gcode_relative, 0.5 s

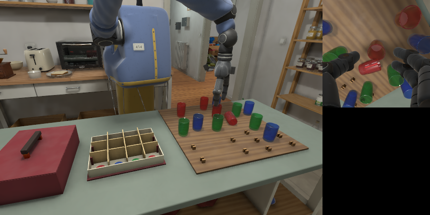R 638 175 109, 1 0 -100, -59 81 -1, 67, tips 0 -46 177, 15 44 178, -15 44 178. Base. Camera 1199 -388 404, -82 39 -42, 42 91 1

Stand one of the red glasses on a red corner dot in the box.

G91 G1 X1.5 Y-0.2 Z-27.8 A-0.3 B0.3 C0.5 S39.2
M100 (thumb) 0.0 15.9 0.1
M100 (index) 0.0 -15.5 0.1
M100 (middle) 0.0 -15.4 0.1
